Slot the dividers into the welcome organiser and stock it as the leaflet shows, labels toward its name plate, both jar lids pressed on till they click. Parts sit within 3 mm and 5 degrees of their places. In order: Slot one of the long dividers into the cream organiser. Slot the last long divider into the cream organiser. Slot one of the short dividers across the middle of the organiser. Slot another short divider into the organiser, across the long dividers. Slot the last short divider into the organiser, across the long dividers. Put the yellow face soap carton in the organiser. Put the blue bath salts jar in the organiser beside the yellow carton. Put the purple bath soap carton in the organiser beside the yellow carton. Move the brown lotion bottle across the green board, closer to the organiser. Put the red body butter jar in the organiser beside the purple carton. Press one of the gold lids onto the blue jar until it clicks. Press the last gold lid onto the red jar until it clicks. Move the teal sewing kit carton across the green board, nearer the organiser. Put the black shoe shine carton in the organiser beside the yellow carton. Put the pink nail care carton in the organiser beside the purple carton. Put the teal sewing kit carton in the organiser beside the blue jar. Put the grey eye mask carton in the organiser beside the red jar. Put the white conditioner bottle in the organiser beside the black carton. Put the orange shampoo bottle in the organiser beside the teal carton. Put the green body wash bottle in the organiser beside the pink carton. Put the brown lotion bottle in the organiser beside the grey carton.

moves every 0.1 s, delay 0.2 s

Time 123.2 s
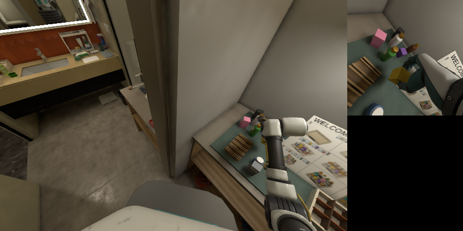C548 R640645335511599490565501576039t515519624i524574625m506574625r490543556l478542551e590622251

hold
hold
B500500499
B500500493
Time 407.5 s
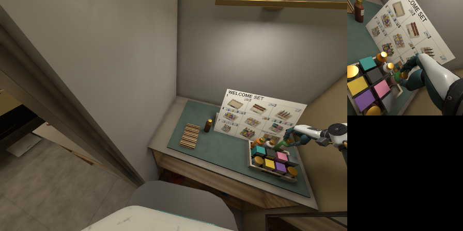C548 R654638326500600500484500599017t515529624i525560626m507563625r490543556l478542551e619598234

R498516500
R498515500
R499511499
R499509499
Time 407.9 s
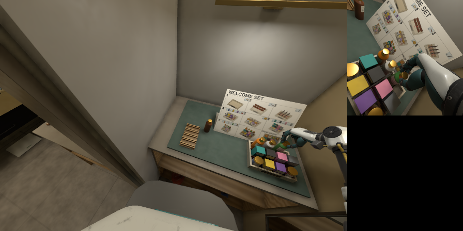C548 R654644326499600500484500599017t515529624i525560626m507563625r490543556l478542551e617600235

R498505499
hold
R499499499
hold
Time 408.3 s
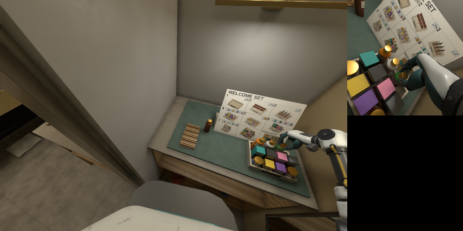C548 R654649326500600500484500599017t515529624i525560626m507563625r490543556l478542551e616602236

hold
Rt502508498i499495498m500497499
Rt501503500i499498500m500499500
Rt500499500i500501500m500501500
Rt500497500i500503500m500503500
Rt500495500i500505500m500505500
Rt500490500i500515499m500510500r500500503l500498504
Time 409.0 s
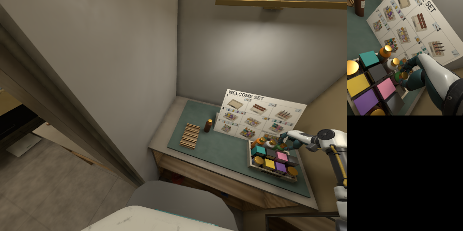C548 R654649326500600500484500599020t515527625i525561626m507563625r490543556l478542551e616602236

Rt500494500i499511499m500508500r500499504l500499503
Rt500498500r500498507l501498506
Ri499501500r499499504l500500503
Rr499501503l500500503
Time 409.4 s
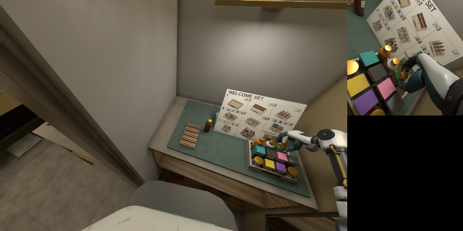C548 R654649326500600500484500599039t515519625i524574625m507573625r490542559l478540554e616602236

Ri500499500r500500502l500500502
Rr500500502
hold
Rr500499501l501500501
R499497500
R498489500r500499501
R496480501500499499500l500499501
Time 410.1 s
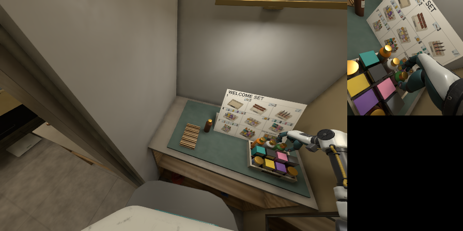C548 R654649326500600500484500599038t515520625i524573625m507574625r490541565l479540559e616602236

R487474506500497499500
R476476513499494499500
R463480522499490499500
R455485528498487499500
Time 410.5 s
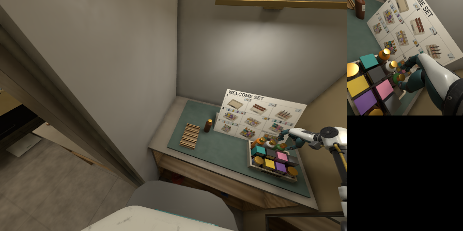C548 R651642328500600500481500598038t515520625i524573625m507574625r490540566l479539560e617601237

R450489529498486499500
R449492528499485499500
R449496525500484500500
R448498523501483501500
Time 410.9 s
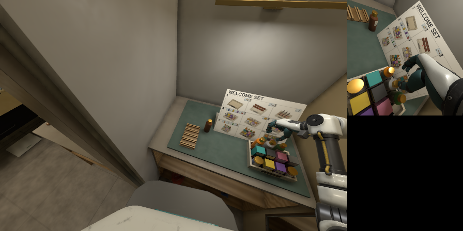C548 R634637338502600498465503594038t515520625i524573625m507574625r490540566l479539560e608608250

R447500521502482501500
R446501521502481502500
R446503521501481502500
R447504522501480501500
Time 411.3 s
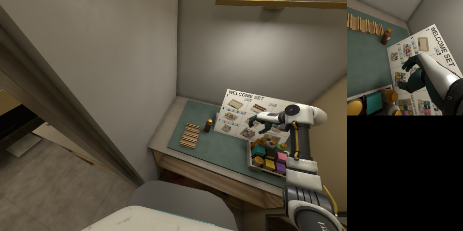C548 R616637346502600500446501584038t515520625i524573625m507574625r490540566l479539560e599612259

R447505522500479501500
R447504522500478501500
R447504523500478500500
R448505523500478499500
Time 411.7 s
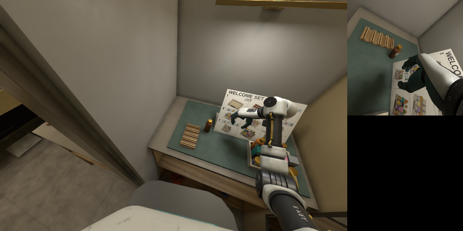C548 R596639355500600501425499567038t515520625i524573625m507574625r490540566l479539560e585614272

R449505523500478499500
R452504522500479500500
R460502518500483500500
R470501512500487499500
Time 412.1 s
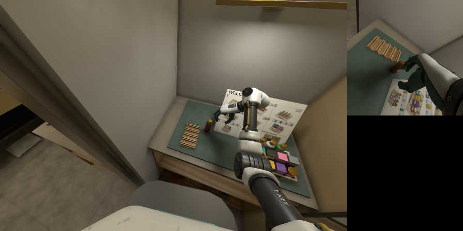C548 R576642364500600500409500541038t515520625i524573625m507574625r490540566l479539560e570609285

R484500506500493499500
R493499501
hold
hold
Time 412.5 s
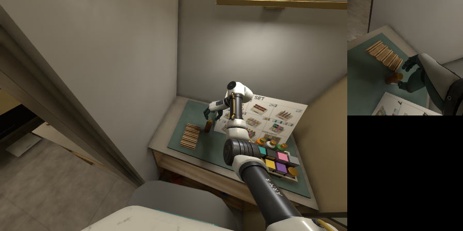C549 R564643369500600500403500523038t515520625i524573625m507574625r490540566l479539560e562602293

hold
R498507499
R498514499500499500500
R499518499
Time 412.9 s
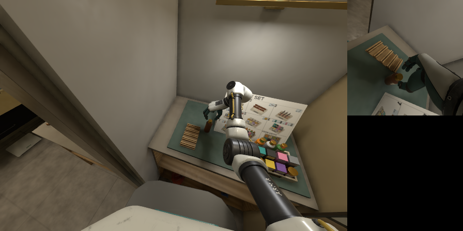C548 R563643370500600500403500523038t515520625i524573625m507574625r490540566l479539560e562602293

R499515499
R499509499
hold
R499498499
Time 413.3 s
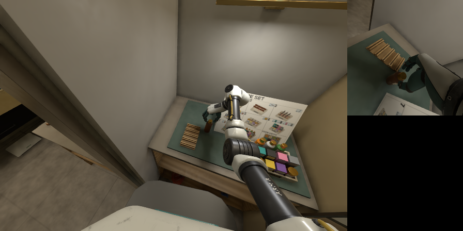C548 R563650370500600500402500522038t515520625i524573625m507574625r490540566l479539560e562602293

hold
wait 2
Rt500506500i500496500m500495500
hold
Rt500506500i500496500m500495500
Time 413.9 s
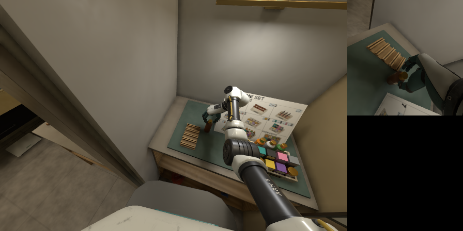C548 R563651369500600500402500522036t515522625i524572625m507572625r490540566l479539560e562602293

Rt500505500i500496500m500495500
Rt499505500i500496500m500495500
Rt499505500i500496500m500495500
Rt500500499i500496500m500495500
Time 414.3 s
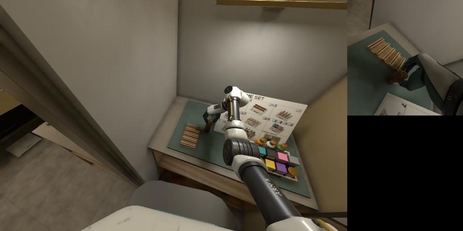C548 R563651369500600500402500522024t516528625i524567625m507566625r490540566l479539560e562602293

Ri500496500m500500499
Ri500495500
Rt500501500i500495500
Rt500504500i500499500m500497500
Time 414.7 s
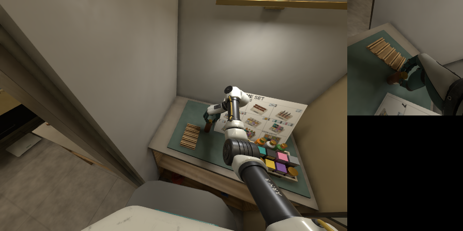C548 R563651369500600500402500522021t515527624i524563625m507564625r490540566l479539560e562602293

Rt500507499i499499499m499496500r500501498l501501498
Rr500500497l501500497
Rt501507498i499498499m500497499r500500497l501500497
Ri500497499r500500497l500500497
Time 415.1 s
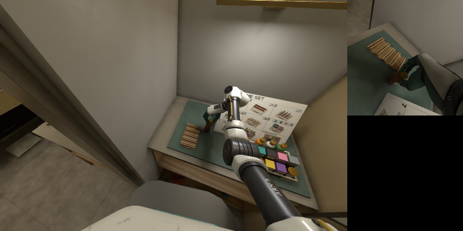C548 R563651370500600500402500522019t515529625i523562625m506563625r490540564l479539558e562602293

Rt501507499i500496499m500495499r500500497
Rr500500497l500500498
Rt500507498r500501497l500501498
R499494499
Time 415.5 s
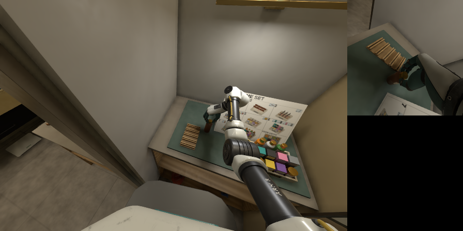C548 R563651370500600500402500522018t515529625i524562625m506563625r490540561l479539555e562602293

R498487499
R503477497500503500500m500496498r500501499l500501499
R510469493500509500500
R521466487499516500500
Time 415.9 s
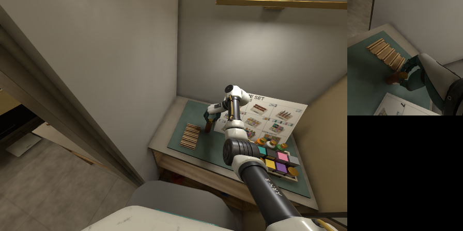C549 R563648369500600500403500522018t515529624i524562625m506562626r490541559l478540553e562602293

R530468481499523500500t500509498i499496499m500495498r500501499l500500499
R536471478499526501500t500510498r500501498l500501499
R538474477499528501500t500511498l500501499
R538475477499528501500
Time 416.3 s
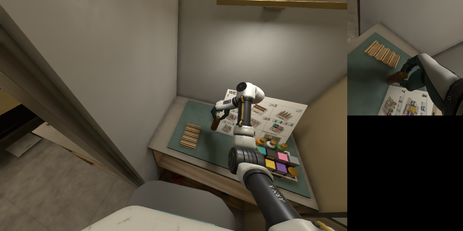C548 R573636364500600499411500545018t515529624i524561625m506562625r490542557l478541552e567608287

R538477477499529501500m500494498
R538477478499529501500t500510497
R538477478499528501500
R539476478499528501500
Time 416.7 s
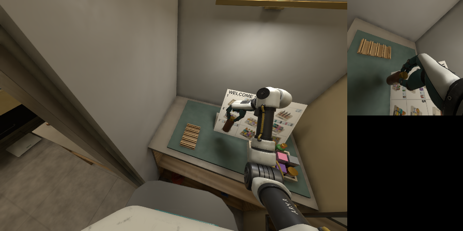C548 R590626355498600499439500579018t515529625i524562625m507563626r490543556l478542551e583614273

R541476477499529500500
R543475478500529500500
R545475478500528499500
R547477478499528499500
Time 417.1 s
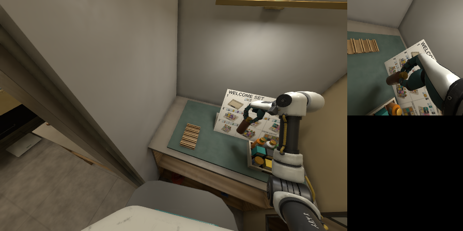C548 R604618347497600499469500595018t515529624i524562625m507563626r490543556l478542551e593614264

R546482479499528498500
R546487480499529498500
R544491481499529498500
R541495482499528499500
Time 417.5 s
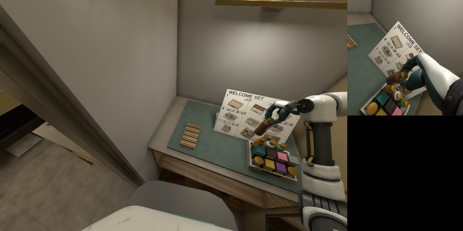C548 R623611339498600499507501600018t515529624i524562625m507563626r490543556l478542551e607607253

R540498482500528499500
R539500482500528499500
R539502482500529499500
R537504483499529499500
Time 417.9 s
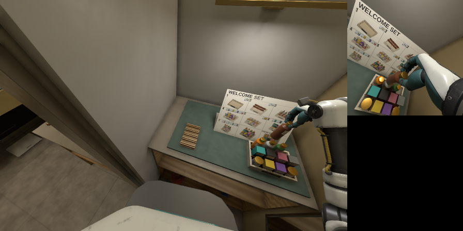C548 R641610332498600499545501589018t515529624i524562625m507563626r490543556l478542551e614602245

R537507483499528499500
R536514484499528499500
R536524484499527499500
R528535487499521499500
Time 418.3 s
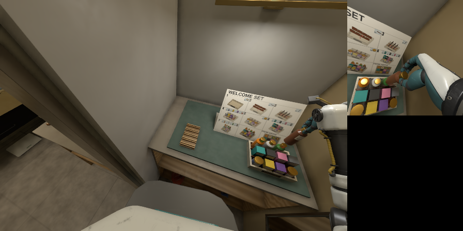C548 R656612326499600499576502565018t515529624i524562625m507563626r490543556l478542551e616601242

R516546491499513499500
R505548496500506499500
R499540499
R498525500m499493497l501500499
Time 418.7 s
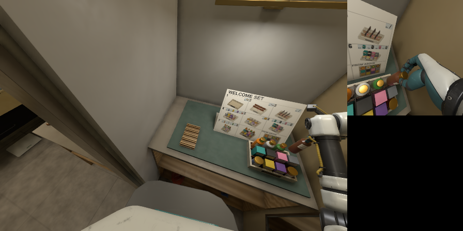C548 R666628321499600498590502544018t515529624i524562625m507563626r490543556l478542551e613605242

R498511500
hold
hold
hold
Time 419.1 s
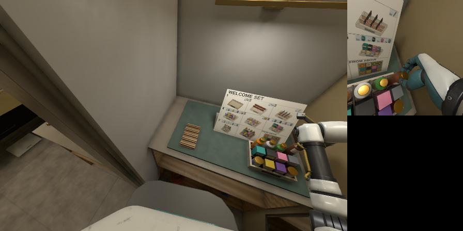C548 R667637321499600499590501543018t515529624i524562625m506562625r490543556l478542551e609609241

R498502500501496499500
R498507500502494499500
R499512500501495499500
R500515500
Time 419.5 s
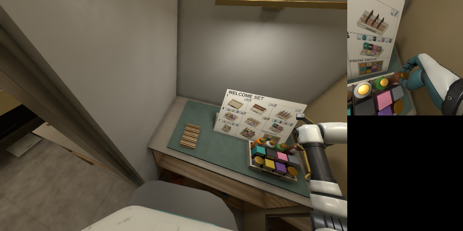C548 R666639322500600500589500546018t515529624i524562625m506562625r490543556l478542551e609610240

R499516500
R498515500
R498511500
R499508499
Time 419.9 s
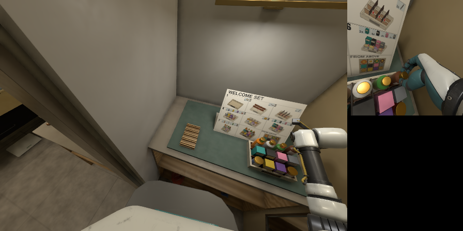C548 R667646322500600500588500548018t515529624i524562625m506562625r490543556l478542551e607612239

R499504499
hold
hold
hold
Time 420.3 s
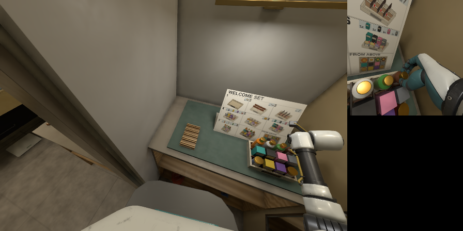C548 R667649322500600500588500548018t515529624i524562625m506562625r490543556l479542551e606613239

Rt500505499i500498499m500497498
Rt500501500i500500501m500499500
Rt500498500i500502500m500502500
Rt500496500i500504500m500504500
Rt500490500i500512500m500512500r500499502l500499501
Rt500480500i500521500m500521500r500497503l500498505
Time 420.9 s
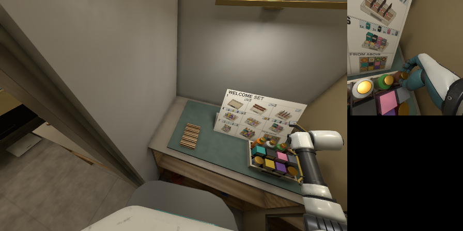C548 R667649322500600500588500548021t515527625i524563626m506564625r490543556l479542551e606613239

Rt500485500m500517500r500498506l500499504
Rm500509500r500499504l501498504
Rr500500503l501499504
Rr500500502l500499504
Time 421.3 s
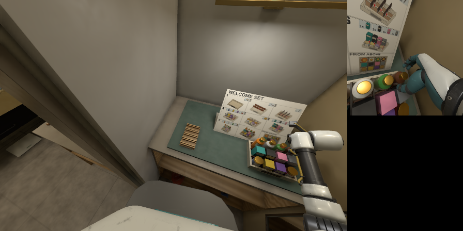C548 R667649322500600500588500548059t515510625i524583626m506584625r490540561l478540555e606613239

Rr500500502l500500502
Rt500501500r500500502l500500502
Rr500500502
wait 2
Rr500500501
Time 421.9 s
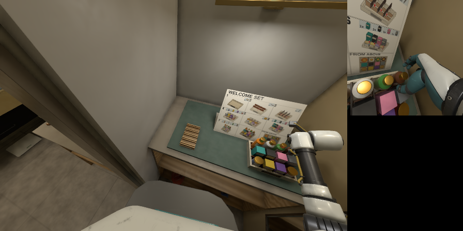C548 R667649322500600500588500548060t515509625i524584626m506584626r490540565l479539560e606613239

R499494500
R499487500
R498478499500499500500
R496469497499497500500
R493461494498494501500
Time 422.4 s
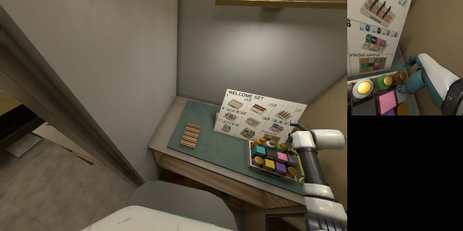C548 R667646322500600500588500548060t515509625i524584626m506584626r491540566l479539560e607612239

R490455492497491501500
R489453491496490501500
R489454492496490501500
R490460493497491501500
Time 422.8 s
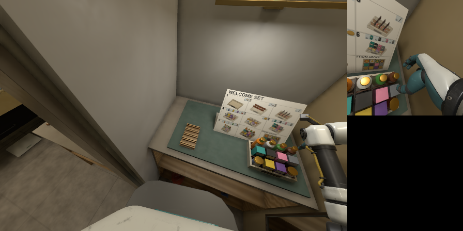C548 R664629319500600496582502557060t515509625i524584626m506584626r491540566l479539560e615603234

R491468495497493501500
R494480496498495501500
R497489499
hold
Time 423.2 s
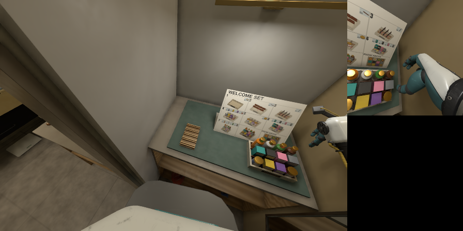C548 R661617317500600493576505565060t515509625i524584626m506584626r491540566l479539560e621595231

hold
hold
hold
hold
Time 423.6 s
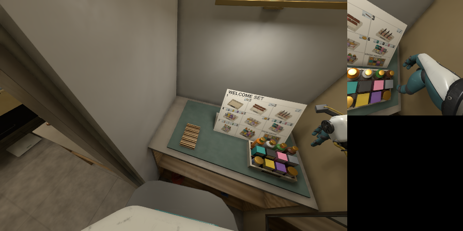C548 R661616317499600492575505566060t515509625i524584626m506584626r491540566l479539560e622593230

hold
hold
hold
hold
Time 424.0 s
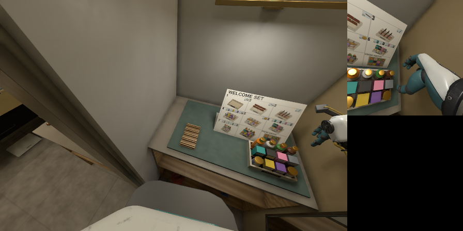C548 R661616317499600492575505566060t515509625i524584626m506584626r491540566l479539560e622593230

hold
hold
hold
hold
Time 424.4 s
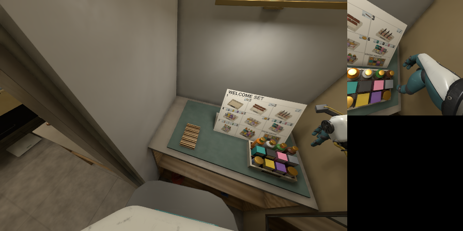C548 R661616317499600492575505566060t515509625i524584626m506584626r491540566l479539560e622593230

done
